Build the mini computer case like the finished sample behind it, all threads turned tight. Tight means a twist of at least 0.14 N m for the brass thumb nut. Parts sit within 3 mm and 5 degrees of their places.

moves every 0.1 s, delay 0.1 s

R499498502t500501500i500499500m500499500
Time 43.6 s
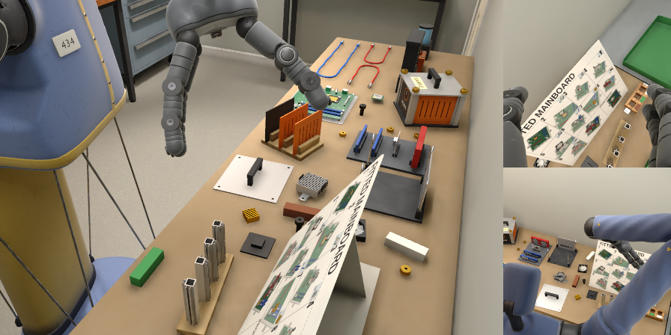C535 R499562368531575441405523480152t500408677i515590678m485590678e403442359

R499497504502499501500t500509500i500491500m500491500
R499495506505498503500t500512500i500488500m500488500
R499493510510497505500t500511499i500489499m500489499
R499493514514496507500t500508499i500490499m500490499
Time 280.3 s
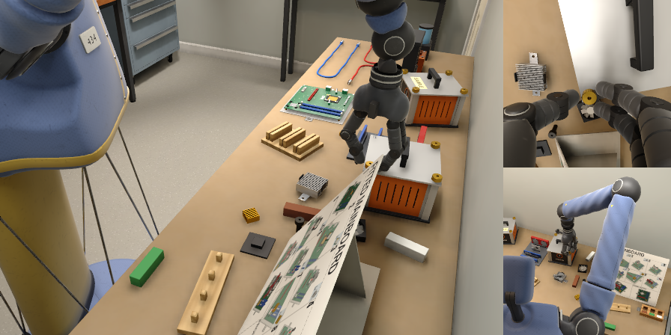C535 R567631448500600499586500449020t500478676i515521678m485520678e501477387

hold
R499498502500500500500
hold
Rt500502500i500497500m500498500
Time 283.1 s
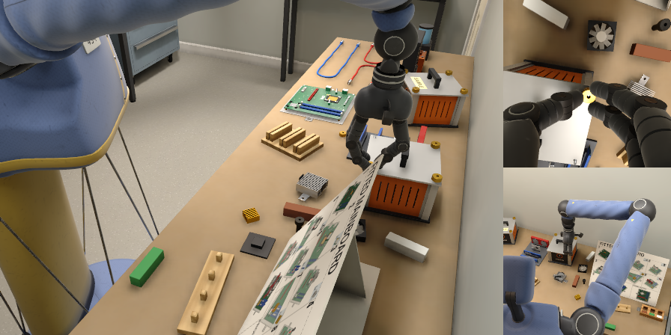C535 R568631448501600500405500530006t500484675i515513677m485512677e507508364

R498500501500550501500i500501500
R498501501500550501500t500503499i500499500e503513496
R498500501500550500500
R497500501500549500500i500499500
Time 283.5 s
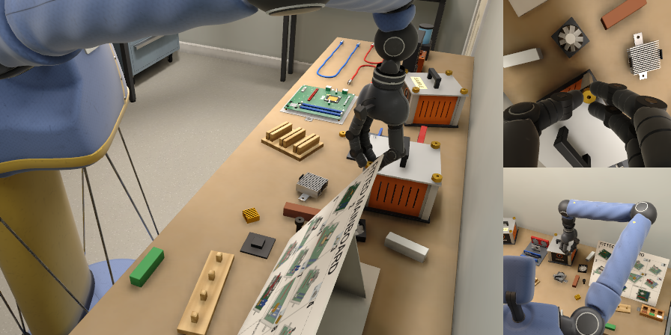C535 R568631447500600500449500586007t500484675i515513677m485513677e507513362

R497500501500549500500e502512497
R498500501500549501500
R497500502500550501500e502511497
R497500502500550500500
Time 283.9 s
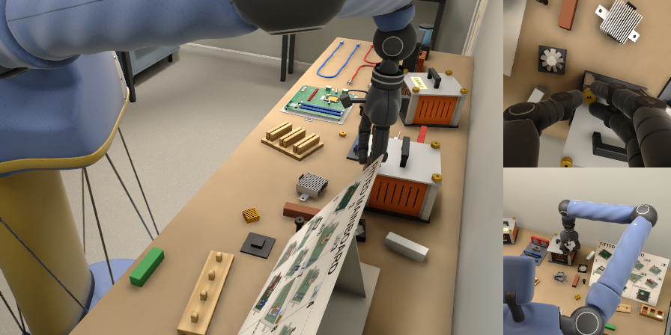C535 R567631447500600500519500598006t500484675i515513677m485513677e508517360

R498500502500549500500e501509497
R498500502500550500500
R498500502500550500500
R498501502500550500500t500502500m500498500e502512497
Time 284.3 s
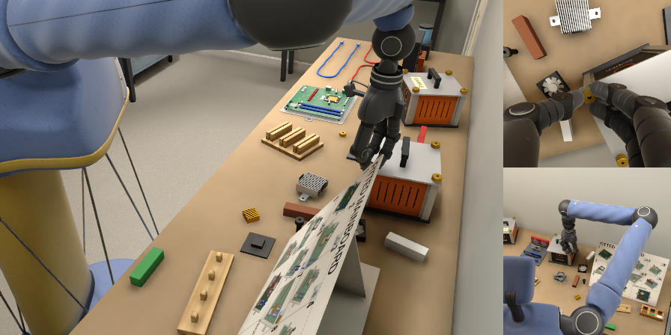C535 R567631447500600500579500561006t500485675i515513677m485514677e508521359

R498500502500550500500
R498500502500541500500t500501500i500499500m500499500e501506499
R499500502500523500500t500500499i500499500m500500499e500499501
R499499501500500500500t500498500i500501500m500501500e499488504
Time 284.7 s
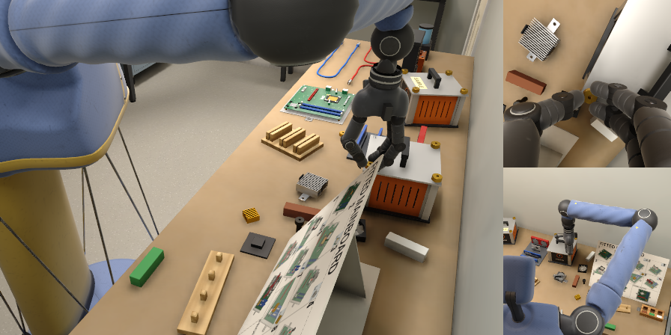C535 R566631448501600500600499502007t500485676i515513677m485514678e509524358

R499500501500477500500t500497500i500503500m500503500e498484504
R500499500500462500500t500496500i500504500m500504500
R500499501500455500500e499492503
R500499501500453500500t500499500
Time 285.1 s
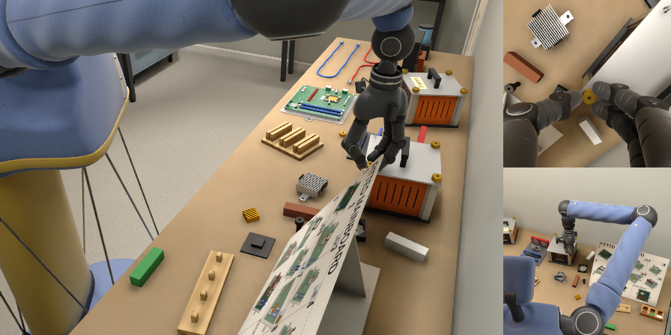C535 R567631447500600500593500537013t500481675i515516677m485517677e508519360

R500498501500452500500t500501500e499491503
R500498500500452500500t500499500i500502500m500502500
R500498501500452499500t500498501i500503501m500502501
R500499501500451499500e499492503
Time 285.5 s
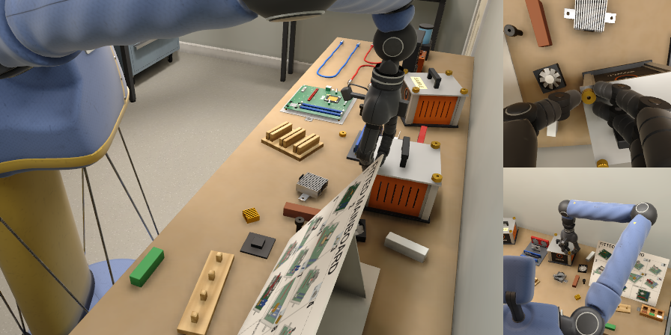C535 R567631447500600500546500589016t500480675i515518677m485519677e507514361

R500498501500451499500
R499498501499451500500e500490506
R499498502499451500500
R500498502500450500500e500491506
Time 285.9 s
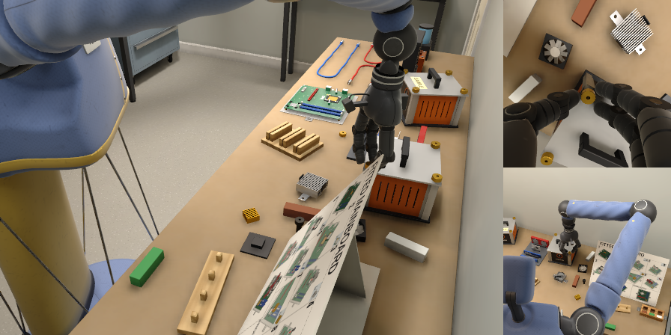C535 R567631447500600500476500597019t500479676i515520678m485520678e507510363

R500499502500451500500e500498501
R499499501500453499500t500499501
R499499501500455499500
R499498502500453500500e500491506
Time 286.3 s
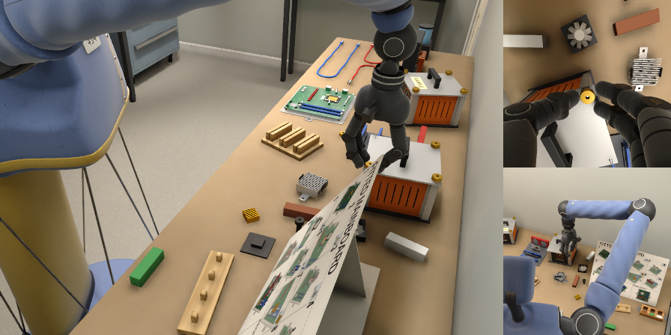C535 R568631448500600500419500558020t500478677i515520678m485520678e507508365

R499498503500450500500
R499498502499450499500
R499498502500450499500e499489507
R498499502500450500500
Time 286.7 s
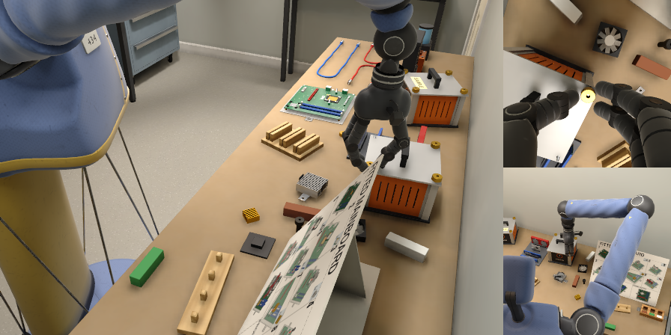C535 R568631448500600500400500490020t500478677i515520678m485520678e506503367

R498498502500449500500
R498498501500450499500e498489507
R498499501500450499500
R498498501500449499500
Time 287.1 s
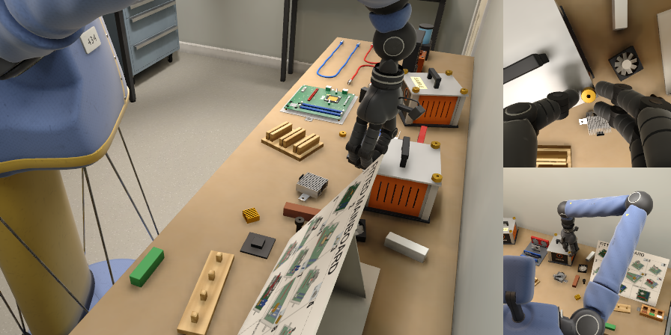C535 R567631448500600500434500425020t500478677i515520678m485520678e505497370

R498498501500449500500e499488509
R498499501499449500500
R498498501499450499500
R498498501500450500500e498489509
